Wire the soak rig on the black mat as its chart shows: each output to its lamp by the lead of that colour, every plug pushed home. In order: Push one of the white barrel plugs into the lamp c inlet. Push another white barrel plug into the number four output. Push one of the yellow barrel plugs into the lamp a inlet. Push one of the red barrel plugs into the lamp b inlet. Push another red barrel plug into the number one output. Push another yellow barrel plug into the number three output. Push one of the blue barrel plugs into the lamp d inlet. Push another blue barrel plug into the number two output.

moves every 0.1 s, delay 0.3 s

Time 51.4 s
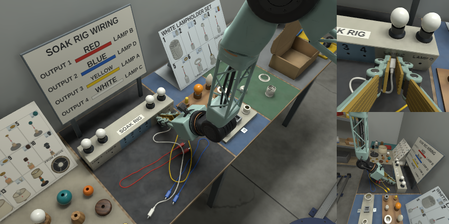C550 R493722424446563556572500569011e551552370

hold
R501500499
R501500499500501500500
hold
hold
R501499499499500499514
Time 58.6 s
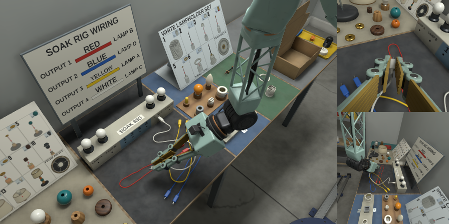C550 R491712370422561488486502599011e560543377

R502503538503532499500
R501503539503533499500
R498506538502533499500
R494511535502531498500
R490514526503525498500
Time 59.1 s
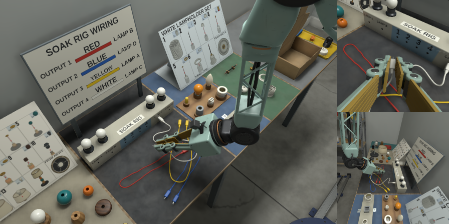C550 R492713390426561527536503593011e553544366

R489515516503518498500
R491512508502511499500
R493507504501506500500
R496503501
hold
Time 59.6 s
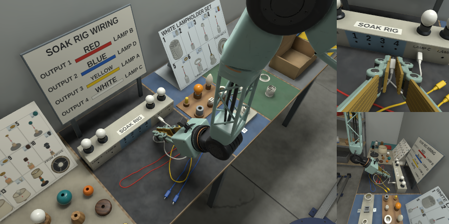C550 R489719404443561555570501571011e545550354

hold
hold
R496501504
R492502509
R490502511
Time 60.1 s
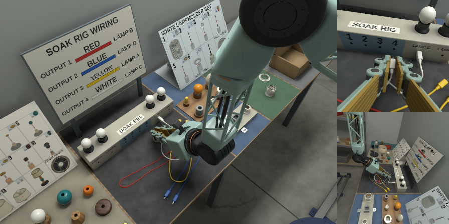C550 R488720405445561557572500569011e544551353

R491501510
R492500508
R493501507
R494500506
R494500507
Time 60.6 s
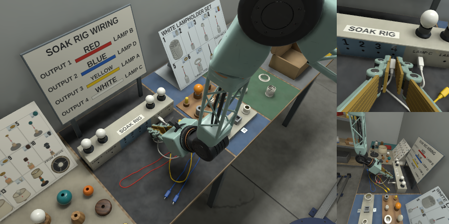C550 R483721410445561557572500569011e544552356

R492500508
R491500510
R492500508
hold
hold
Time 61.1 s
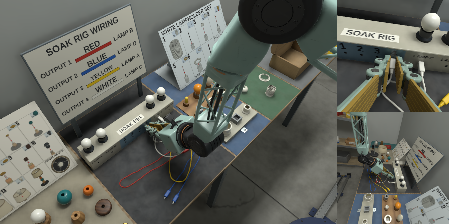C550 R481721412446562557572500569012e545552357

R498500502
R501500499
R502500499
hold
hold
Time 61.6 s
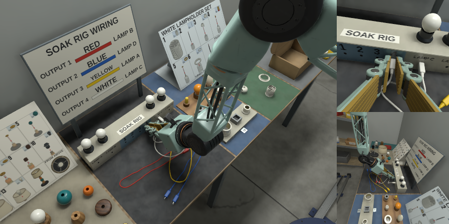C550 R481721412445561557572500569011e545553357

R501500499500501499514
R501500499500500500507
hold
hold
hold
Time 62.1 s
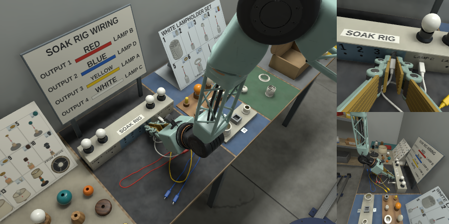C550 R481721411445561557572500569019e544553357

hold
hold
R502496498
R505491495
R512483491500503500500
R519478489500508500500
